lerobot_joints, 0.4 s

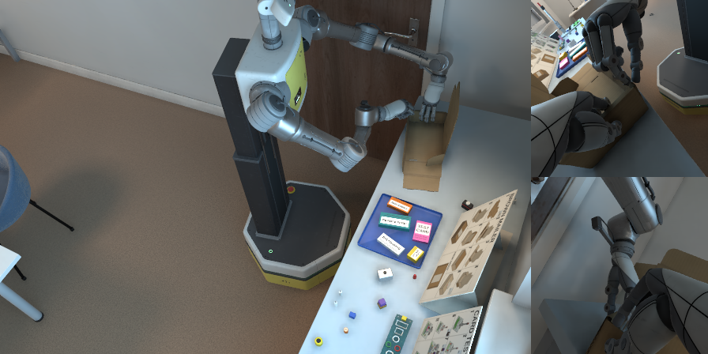R joints 45 -5 -102 62 -40 -57 122, 498 300 853, 47 39 -79, 73 34 60, 10, tips 15 26 134, 19 57 130, 7 47 80, -11 44 71. L joints 28 43 -30 76 81 -81 -84, 578 363 819, 2 11 -99, 16 98 11, 4, tips 25 -82 119, 29 -105 132, 5 -101 141, -18 -95 134. Torso joints 862. Base. Camera 620 -1324 2587, -29 54 -79, 94 29 -15
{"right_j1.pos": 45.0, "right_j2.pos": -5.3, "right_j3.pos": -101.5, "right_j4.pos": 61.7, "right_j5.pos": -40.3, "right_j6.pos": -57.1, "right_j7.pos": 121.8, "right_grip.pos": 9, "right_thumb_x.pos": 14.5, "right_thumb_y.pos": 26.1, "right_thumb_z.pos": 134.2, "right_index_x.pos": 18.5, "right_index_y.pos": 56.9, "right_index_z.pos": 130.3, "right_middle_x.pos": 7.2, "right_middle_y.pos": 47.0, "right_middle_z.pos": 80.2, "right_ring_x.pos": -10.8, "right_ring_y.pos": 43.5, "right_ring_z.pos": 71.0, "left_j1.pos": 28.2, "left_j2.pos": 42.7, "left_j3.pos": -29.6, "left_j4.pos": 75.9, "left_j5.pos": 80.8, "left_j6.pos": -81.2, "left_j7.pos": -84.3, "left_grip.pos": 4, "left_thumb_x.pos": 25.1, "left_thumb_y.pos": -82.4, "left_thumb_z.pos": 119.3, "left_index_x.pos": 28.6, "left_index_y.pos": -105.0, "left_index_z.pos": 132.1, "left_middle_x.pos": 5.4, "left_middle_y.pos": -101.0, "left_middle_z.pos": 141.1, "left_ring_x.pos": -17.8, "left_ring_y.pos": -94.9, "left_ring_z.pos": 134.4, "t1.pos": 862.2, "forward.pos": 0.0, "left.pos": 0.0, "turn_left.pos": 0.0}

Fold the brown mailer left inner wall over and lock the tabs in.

{"right_j1.pos": 50.5, "right_j2.pos": 4.5, "right_j3.pos": -100.1, "right_j4.pos": 79.4, "right_j5.pos": -28.8, "right_j6.pos": -55.5, "right_j7.pos": 108.9, "right_grip.pos": 12, "right_thumb_x.pos": 15.7, "right_thumb_y.pos": 32.3, "right_thumb_z.pos": 134.2, "right_index_x.pos": 16.5, "right_index_y.pos": 74.0, "right_index_z.pos": 135.3, "right_middle_x.pos": 7.1, "right_middle_y.pos": 47.0, "right_middle_z.pos": 80.4, "right_ring_x.pos": -10.8, "right_ring_y.pos": 43.5, "right_ring_z.pos": 71.1, "left_j1.pos": 27.8, "left_j2.pos": 42.8, "left_j3.pos": -30.1, "left_j4.pos": 77.1, "left_j5.pos": 79.3, "left_j6.pos": -80.5, "left_j7.pos": -82.7, "left_grip.pos": 0, "left_thumb_x.pos": 28.5, "left_thumb_y.pos": -94.3, "left_thumb_z.pos": 109.0, "left_index_x.pos": 28.7, "left_index_y.pos": -99.0, "left_index_z.pos": 133.0, "left_middle_x.pos": 5.3, "left_middle_y.pos": -96.5, "left_middle_z.pos": 141.0, "left_ring_x.pos": -16.8, "left_ring_y.pos": -91.8, "left_ring_z.pos": 134.3, "t1.pos": 862.3, "forward.pos": 0.0, "left.pos": 0.0, "turn_left.pos": 0.0}
